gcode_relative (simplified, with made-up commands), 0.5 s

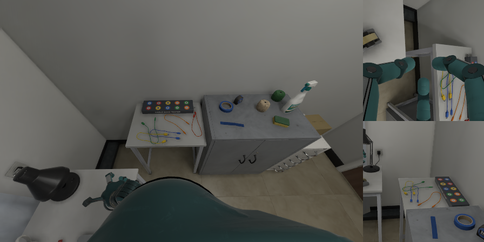R 319 251 213, 69 33 -64, 66 -64 38, 29, tips 0 -23 152, 20 11 153, -20 11 153. Base. Camera 103 -19 860, 59 -14 -79, -23 -97 0

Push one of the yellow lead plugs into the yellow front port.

G91 G1 X-0.8 Y0.3 Z0.1 A0.0 B0.0 C0.0 S29.4
M100 (base) 63.2 -1.9 -3.7
